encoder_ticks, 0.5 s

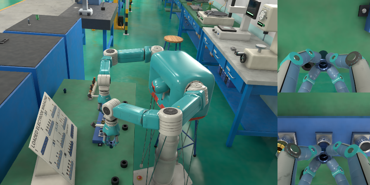R joints 83 30 -76 90 -93 85 49, 451 -50 84, -1 2 -100, -89 -45 0, 15, tips 0 -15 121, 14 0 121, 0 14 122, -15 0 122. L joints 83 61 -82 100 -85 79 -9, 477 256 109, 1 -1 -100, 45 -90 1, 15, tips 0 14 122, 14 0 122, 0 -15 121, -14 0 122. Torso joints 459. Base. Camera 672 1128 936, -30 -81 -51, -95 31 7
2997,2389,1185,3070,992,3013,2609,15,0,-15,121,14,0,121,0,14,122,-15,0,122,2995,2746,1117,3186,1076,2946,1951,15,0,14,122,14,0,122,0,-15,121,-14,0,122,459,0,0,2048

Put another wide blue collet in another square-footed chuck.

2985,2382,1176,3064,980,3001,2607,1,0,13,101,-22,0,89,0,-23,88,23,0,88,2995,2746,1117,3186,1076,2946,1951,1,0,-13,101,-22,0,90,0,22,90,22,0,91,459,0,0,2048
